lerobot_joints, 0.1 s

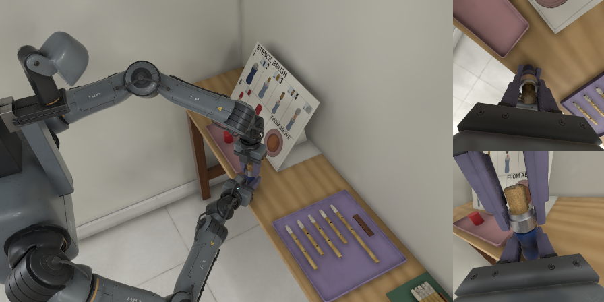R joints 42 16 -71 80 8 -21 -133, 643 99 37, 77 59 -26, 61 -79 0, 33. L joints 105 0 -134 55 -60 37 7, 635 93 93, 0 0 -100, 62 -79 0, 35. Torso joints 316. Base. Camera 299 -761 1160, 20 66 -73, 94 -34 -6
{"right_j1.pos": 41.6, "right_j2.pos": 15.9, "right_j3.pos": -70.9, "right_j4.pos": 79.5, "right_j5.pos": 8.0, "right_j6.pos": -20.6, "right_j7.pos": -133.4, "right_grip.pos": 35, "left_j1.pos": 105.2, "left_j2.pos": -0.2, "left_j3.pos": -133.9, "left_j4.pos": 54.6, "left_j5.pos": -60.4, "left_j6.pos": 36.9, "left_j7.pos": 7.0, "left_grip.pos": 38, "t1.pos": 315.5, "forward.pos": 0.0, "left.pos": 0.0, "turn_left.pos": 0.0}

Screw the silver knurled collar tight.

{"right_j1.pos": 41.7, "right_j2.pos": 15.8, "right_j3.pos": -70.9, "right_j4.pos": 79.4, "right_j5.pos": 7.8, "right_j6.pos": -20.6, "right_j7.pos": -133.3, "right_grip.pos": 0, "left_j1.pos": 105.4, "left_j2.pos": -0.2, "left_j3.pos": -134.2, "left_j4.pos": 54.7, "left_j5.pos": -60.0, "left_j6.pos": 37.2, "left_j7.pos": -2.7, "left_grip.pos": 1, "t1.pos": 315.3, "forward.pos": 0.0, "left.pos": -0.1, "turn_left.pos": 0.0}
